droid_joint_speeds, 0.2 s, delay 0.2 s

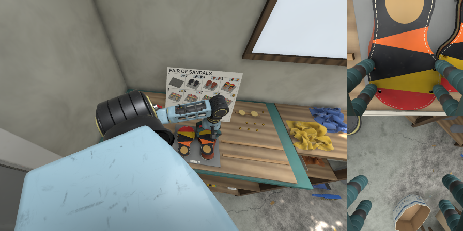R joints -23 58 0 132 43 -79 35, 363 -315 963, 26 0 -96, 96 0 26, 92, tips 18 -54 131, 19 54 131, -19 54 131, -19 -54 131. L joints 4 35 -14 113 36 -105 -9, 392 279 936, 0 1 -100, -83 55 1, 74, tips 18 44 131, 19 -46 131, -19 -46 131, -19 46 131. Torso joints 839. Base. Head 63 53. Camera 86 66 1531, 27 54 -80, 89 -45 0

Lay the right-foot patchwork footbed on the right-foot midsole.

[0.00, 0.00, 0.00, 0.00, 0.00, 0.00, 0.00, 0.17, 0.000, 0.000, 0.000, 0.000, 0.000, 0.000, 0.000, 0.000, 0.000, 0.000, 0.000, 0.000, 0.00, 0.00, -0.01, 0.00, 0.00, 0.00, 0.01, 0.47, 0.000, 0.000, 0.000, 0.000, 0.000, 0.000, 0.000, 0.000, 0.000, 0.000, 0.000, 0.000, 0.000, 0.000, 0.000, 0.00, 0.00, 0.00]
